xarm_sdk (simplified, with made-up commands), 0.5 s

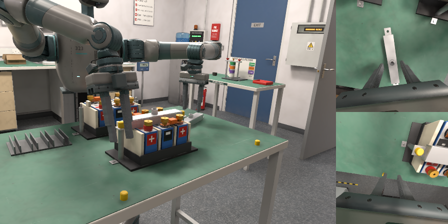R 805 -75 128, 30 7 -95, -23 97 0, 37. L 431 392 76, 0 0 -100, -84 -53 0, 60. Base. Camera 1440 -287 378, -85 46 -26, 47 88 5
right.set_servo_cartesian([805.1, -75.2, 128.3, 179.9, 17.9, -167.0])
right.set_gripper_position(249)
left.set_servo_cartesian([430.8, 392.1, 76.4, -180.0, 0.2, -57.7])
left.set_gripper_position(401)
base.move(0.0, 0.0, 0.0)

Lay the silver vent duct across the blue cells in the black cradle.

right.set_servo_cartesian([892.1, -98.7, 50.2, 180.1, 22.0, -165.0])
left.set_servo_cartesian([431.0, 392.0, 76.3, -180.0, 0.2, -57.7])
